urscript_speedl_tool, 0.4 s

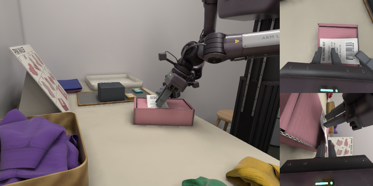R 90 205 719, -70 22 -68, -16 -98 -16, 9. L 80 209 626, -50 86 2, 4 0 100, 26. Base. Camera 290, 1 27 96, 100 -4 0

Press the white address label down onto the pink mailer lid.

speedl(in_tool([-0.006, 0.001, -0.039, 0.00, 0.00, 0.00]), a=5) # right
rq_move(233) # right
speedl(in_tool([0.000, 0.000, 0.000, 0.00, 0.00, 0.00]), a=5) # left
rq_move(195) # left
set_base([0.000, 0.000, 0.000])
